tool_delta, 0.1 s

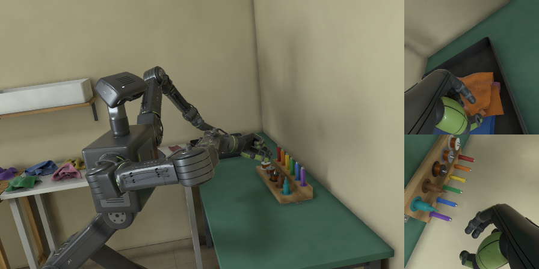R 181 456 1148, 85 46 -26, 30 -2 95, 29, tips 14 25 124, 23 69 126, 6 69 125, -10 41 66, -21 39 60. L -13 596 1768, 0 100 0, -93 0 -36, 9, tips 15 -30 124, 15 -64 125, 7 -43 74, -10 -40 66, -21 -39 59. Base. Camera 663, -4 29 96, 99 12 0

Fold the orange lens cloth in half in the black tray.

R500500500t500501500i500500500m500501500r500500500l500500500 L500499505500500500503t500502500i499498500m500500500r500500500l500500500 B500500500
